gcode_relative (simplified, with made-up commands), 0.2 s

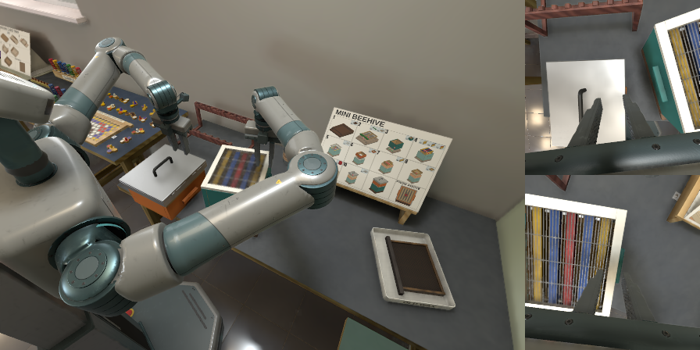R 626 -44 270, 0 0 -100, 60 -80 0, 36. L 427 223 275, 10 16 -98, 47 -88 -10, 39. Base. Camera 157 -557 902, 47 53 -71, 75 -66 1

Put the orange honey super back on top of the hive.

G4 P0
